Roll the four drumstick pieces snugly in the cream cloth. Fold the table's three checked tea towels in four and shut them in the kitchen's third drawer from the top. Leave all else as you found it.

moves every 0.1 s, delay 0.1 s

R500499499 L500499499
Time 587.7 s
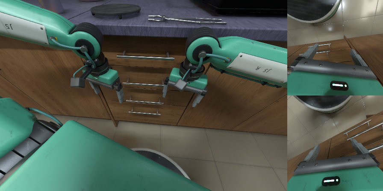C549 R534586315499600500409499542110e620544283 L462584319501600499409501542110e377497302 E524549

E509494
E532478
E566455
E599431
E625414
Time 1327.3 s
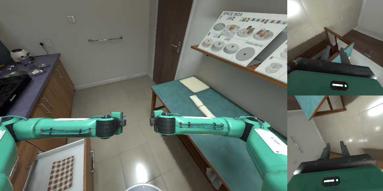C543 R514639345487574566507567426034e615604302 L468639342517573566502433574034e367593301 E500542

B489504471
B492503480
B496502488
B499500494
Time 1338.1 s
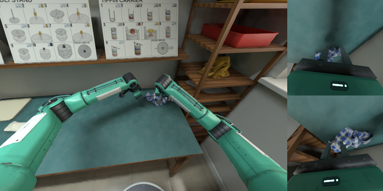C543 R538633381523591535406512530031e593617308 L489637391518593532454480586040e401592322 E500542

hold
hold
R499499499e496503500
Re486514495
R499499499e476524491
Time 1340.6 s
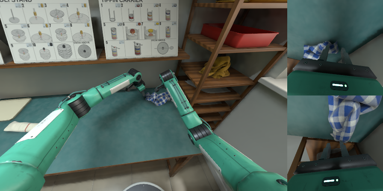C543 R556639401535590524453495588031e569624309 L498643408523595522448493585040e421591328 E500542

hold
R500498498500500500500
R500499499
hold
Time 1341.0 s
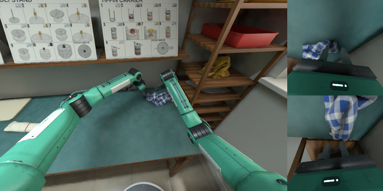C543 R556639401536590524454495589031e569624309 L498643409523595522448493585040e421591328 E500542

R501501500500498500500 L501502501500500500503
R504505502499494501500 L503507503
R506508503498491501503 L504512504
R508509504498490501500 L505513505
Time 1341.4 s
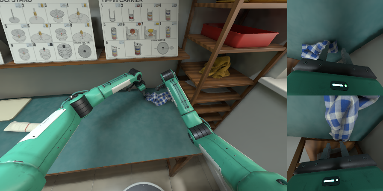C543 R557641402533591525449495586031e571625308 L499645410523595522448493585043e424592328 E500542

R506510504498493501500 L504512505
R505511504 L504511503
R505513503500499500500 L502512502
R505514503 L503512502
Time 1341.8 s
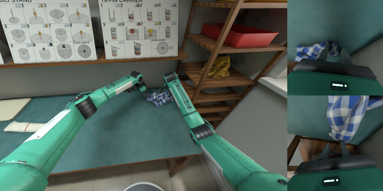C543 R559646404530592525442497582034e572625308 L500651412523595522448493585043e428594328 E500542

R505514503 L503512502
R505513503 L503512501
R504511502 L502509501
hold
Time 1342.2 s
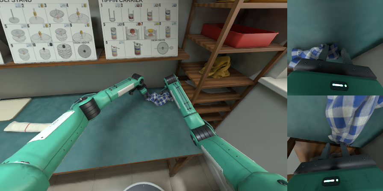C543 R562652406531592525442497581034e572626307 L502656413523595522448493585043e432596327 E500542

hold
hold
hold
R500499499500500500466 L499500499500500501460
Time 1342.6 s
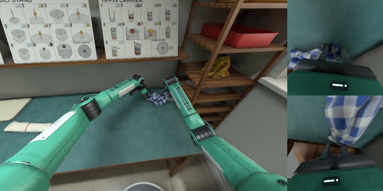C543 R562653406531592525442497581034e572626307 L502657413523595522448493585043e432596327 E500542

L499500499500500501460
L499499499500500500462
hold
hold
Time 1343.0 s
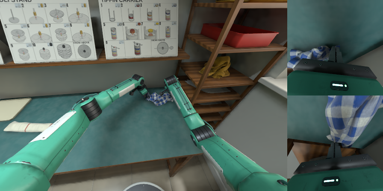C543 R562653406530592525442497581002e572626307 L502657413523595522448493585002e432595327 E500542

R499499499
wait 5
L500499498
hold
hold
R499498499 L499498498
R497494496 L498495496
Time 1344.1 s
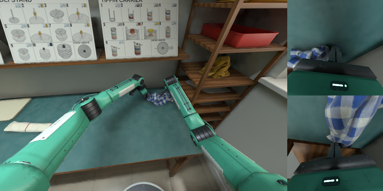C543 R562653406530592525442497581002e572626307 L501657413522595522448493585002e432595327 E500542

R494490493 L497492494
R493488491 L496490493
R493487491 L496489493
R493487491 L496490493
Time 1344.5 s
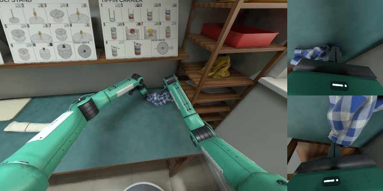C543 R559649403530592526442497581002e572627306 L500653411523595522448493585002e428595327 E500542

R492488491 L497490493
R492488492 L496491493
R492487492 L496490494
R493487491 L496491493
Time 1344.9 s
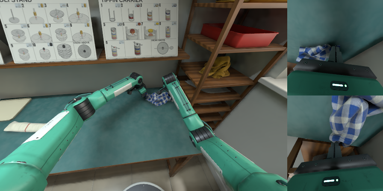C543 R556644400530592525442497581002e571627306 L499650408523595522448493585002e424595327 E500542

R493488492 L497491493
R496493495 L497494495
R498496498 L499497498
hold
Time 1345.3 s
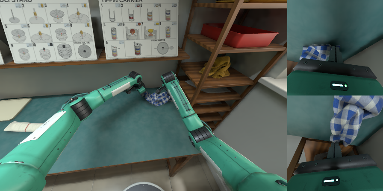C543 R554641398531592525442497581002e570627306 L498648407523595522448493585002e421594327 E500542

hold
hold
hold
Re509494503
Re522488507
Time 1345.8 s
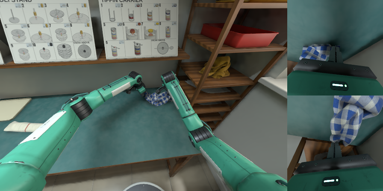C543 R554641398530592525442497581002e572627306 L498648407523595522448493585002e421594327 E500542

Re530482509 Le502497501
Re530479509
R500499499e529477509
Re527476509
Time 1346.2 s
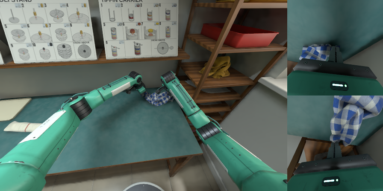C543 R554641398531592526442497581002e584619310 L498648407522595522448493585002e421593327 E500542

Re525474509
Re522471509
R501499498e520470509
Re518469509
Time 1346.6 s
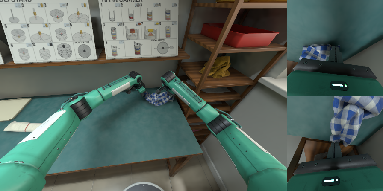C543 R554641398531592526442497581002e595607313 L498648407522595522448493585002e421593327 E500542

Re515469509
Re513467509
Re510466509
R500498499e507466509
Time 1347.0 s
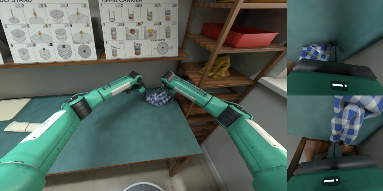C543 R554641398531592526442497581002e601593316 L498648407522595522448493585002e421593327 E500542

Re505466508
Re503465508
R496496495501502503500e504475504 L495496493501502501500
R489493487504504506500e508490498 L488491483503504503500
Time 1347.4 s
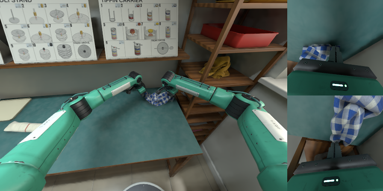C543 R554641398530592526442496581002e604580319 L498648407522595522448493585002e420593327 E500542

R484491482506505508500 L483488476504505504500
R483490480506506508500 L481488474503505505500
R483491481506506508500 L482489475503506505500
R484492482506506508500 L482488476503506505500
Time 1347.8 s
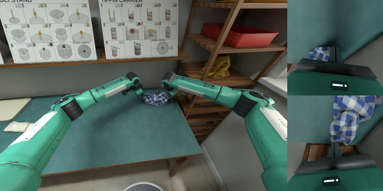C543 R548637391522592531450483585002e609580316 L491643398518595525455485588002e407593324 E500542

R484492482506505509500 L482488475503506505500
R483491481506505509500 L482488475503506505500
R484490481506506508500 L482488475503506505500
R484491481506506508500 L482488475503505505500
